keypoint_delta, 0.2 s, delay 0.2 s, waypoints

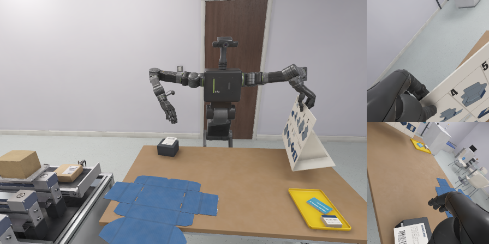R -99 510 1309, 5 100 -7, 57 -9 -82, 96, tips 15 -12 123, 21 106 124, 4 106 125, -13 107 122, -28 104 102. L 662 374 1067, -4 100 1, -91 -4 42, 0, tips 16 -38 125, 22 -50 126, 5 -50 122, -12 -47 122, -27 -48 109. Base. Camera 727, -1 37 93, 100 3 0

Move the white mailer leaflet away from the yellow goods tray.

R501500501497500497499500499t500500500i500500500r500500500l500500500 L570530481499500494501500502t498471487i496517492m500505497r501505497l501500499 B500501500
